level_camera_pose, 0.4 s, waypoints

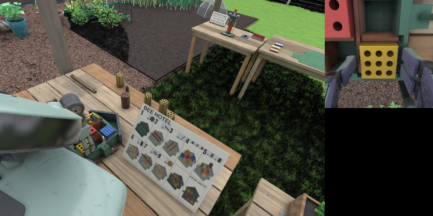R -282 723 489, 0 100 0, 78 0 -63, 70. Base. Camera 821, 7 68 73, 99 -10 0
R429681372500600500578500437070 B500500500

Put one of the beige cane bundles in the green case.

R429677372500600500578500437076
